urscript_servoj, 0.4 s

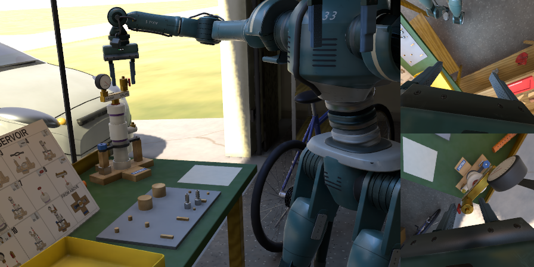R joints 55 86 -41 70 -98 103 -94, 361 -647 309, 0 0 -100, 97 -24 0, 52. L joints 144 68 -103 119 -54 112 -124, 300 292 482, 0 0 -100, 0 100 0, 110. Torso joints 467. Base. Camera 932 961 579, -45 -85 -26, -88 48 -6
servoj([0.9673, 1.4972, -0.7166, 1.2145, -1.7018, 1.7924, -1.6429]) # right
rq_move(135) # right
servoj([2.5093, 1.1907, -1.8037, 2.0785, -0.9373, 1.9510, -2.1673]) # left
rq_move(0) # left
set_torso([0.467])
set_base([0.000, 0.000, 0.0000])

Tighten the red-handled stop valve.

servoj([0.9586, 1.4990, -0.7097, 1.2171, -1.7004, 1.7894, -2.5527]) # right
set_base([0.000, 0.000, -0.0001])
